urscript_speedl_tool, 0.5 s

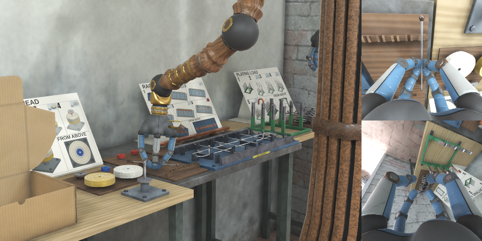R 640 224 2464, -6 95 32, -29 -32 90, 44, tips 0 -32 179, 31 0 178, 0 31 178, -31 0 178. L -95 515 1854, -10 99 -10, 5 -10 -99, 3, tips 0 11 178, 11 1 177, 0 -12 178, -12 0 178. Base. Camera 1353, 0 19 98, 100 0 0

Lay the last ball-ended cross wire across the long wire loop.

speedl(in_tool([0.000, 0.000, 0.000, 0.00, 0.00, 0.00]), a=5) # right
rq_move(198) # right
set_thumb([0.000, 0.000, 0.000]) # right
set_index([0.000, 0.000, 0.000]) # right
set_middle([0.000, 0.000, 0.000]) # right
set_ring([0.000, 0.000, 0.000]) # right
speedl(in_tool([0.086, -0.078, -0.129, 0.05, 0.06, 0.00]), a=5) # left
rq_move(255) # left
set_thumb([0.000, 0.000, 0.000]) # left
set_index([0.000, 0.000, 0.000]) # left
set_middle([0.000, 0.000, 0.000]) # left
set_ring([0.000, 0.000, 0.000]) # left
set_base([0.000, 0.000, 0.000])
